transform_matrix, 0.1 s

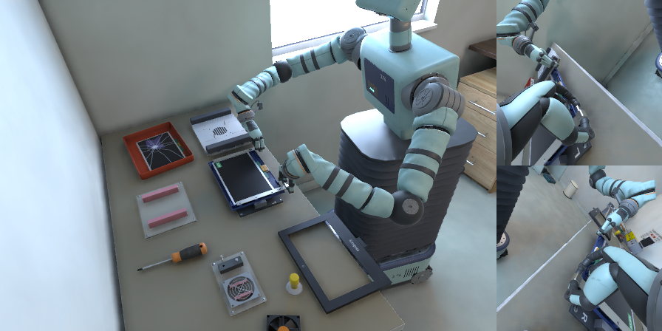R 544 -66 24, 3 5 -100, -18 98 5, 6, tips 17 25 91, 17 49 92, 5 38 53. L 506 160 24, 11 3 -99, -14 99 1, 13, tips 15 -21 91, 14 -56 92, 5 -38 52. Base. Camera 747 937 797, -12 -76 -64, -97 23 -8
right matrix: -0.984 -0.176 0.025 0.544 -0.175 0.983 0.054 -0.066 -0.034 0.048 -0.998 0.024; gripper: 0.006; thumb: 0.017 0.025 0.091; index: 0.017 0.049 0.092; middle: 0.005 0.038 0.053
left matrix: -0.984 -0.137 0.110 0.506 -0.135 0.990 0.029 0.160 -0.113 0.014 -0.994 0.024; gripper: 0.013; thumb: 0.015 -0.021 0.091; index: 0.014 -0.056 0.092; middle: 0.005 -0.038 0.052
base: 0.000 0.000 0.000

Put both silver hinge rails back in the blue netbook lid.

right matrix: -0.984 -0.176 0.026 0.544 -0.175 0.983 0.054 -0.066 -0.035 0.048 -0.998 0.024; gripper: 0.000; thumb: 0.017 0.028 0.090; index: 0.017 0.045 0.091; middle: 0.005 0.037 0.054
left matrix: -0.984 -0.137 0.111 0.506 -0.134 0.990 0.029 0.159 -0.114 0.014 -0.993 0.024; gripper: 0.000; thumb: 0.014 -0.024 0.090; index: 0.015 -0.053 0.091
